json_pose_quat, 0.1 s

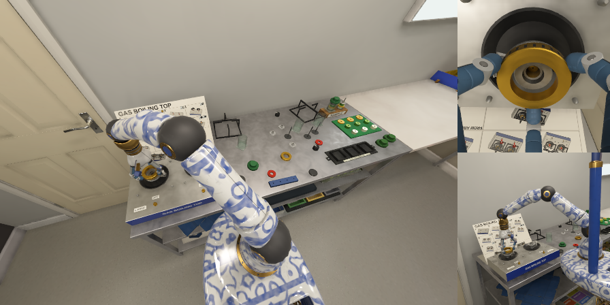R 488 356 998, 0 0 -100, 49 87 0, 71, tips 0 -43 146, 38 22 147, -37 21 146. Base. Camera 13 128 1595, 61 -19 -77, -31 -95 0
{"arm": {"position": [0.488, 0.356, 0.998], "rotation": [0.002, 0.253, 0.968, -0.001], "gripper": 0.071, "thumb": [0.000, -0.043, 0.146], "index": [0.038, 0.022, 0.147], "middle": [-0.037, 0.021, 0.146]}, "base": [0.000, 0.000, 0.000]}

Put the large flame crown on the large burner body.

{"arm": {"position": [0.490, 0.356, 0.996], "rotation": [0.002, 0.252, 0.968, 0.000], "gripper": 0.056, "thumb": [0.000, -0.032, 0.145], "index": [0.023, 0.013, 0.144], "middle": [-0.023, 0.013, 0.143]}}
